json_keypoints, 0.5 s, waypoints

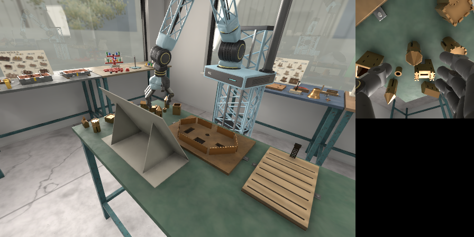R 572 -39 113, -3 -21 -98, 95 -30 3, 88, tips 0 -56 176, 30 54 178, 0 55 178, -30 55 178. Base. Camera 948 793 483, -46 -75 -47, -86 51 3
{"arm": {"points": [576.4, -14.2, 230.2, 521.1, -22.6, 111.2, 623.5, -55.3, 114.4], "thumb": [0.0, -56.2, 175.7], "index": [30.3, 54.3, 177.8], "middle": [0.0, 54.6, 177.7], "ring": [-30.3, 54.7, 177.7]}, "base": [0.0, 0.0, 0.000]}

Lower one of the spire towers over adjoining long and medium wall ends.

{"arm": {"points": [576.7, -14.2, 188.7, 539.1, -28.2, 70.2, 606.3, -49.6, 72.4], "thumb": [0.0, -38.2, 175.8], "index": [30.3, 31.9, 177.8], "middle": [0.0, 32.2, 177.8], "ring": [-30.3, 32.3, 177.8]}, "base": [0.2, 0.0, 0.000]}
